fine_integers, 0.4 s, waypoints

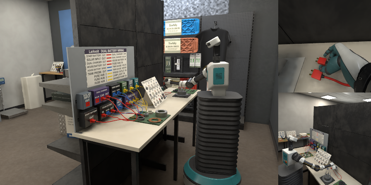R 637 -486 864, 32 60 -73, 88 -47 0, 24, tips 15 20 124, 15 74 126, 6 43 74, -10 40 66, -21 39 59. Base. Camera 304 2011 1453, 21 -95 -21, -98 -21 -2
63738,-48561,86437,-22468,-13464,-8810,2396,1518,1962,12422,1531,7387,12570,635,4329,7431,-996,4006,6617,-2123,3904,5926,0,0,0

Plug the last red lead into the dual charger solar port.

63732,-48596,86473,-22474,-13470,-8805,1695,1514,2440,12421,1531,6787,12570,633,4337,7449,-1002,3977,6590,-2094,3896,5931,-5,-32,-1
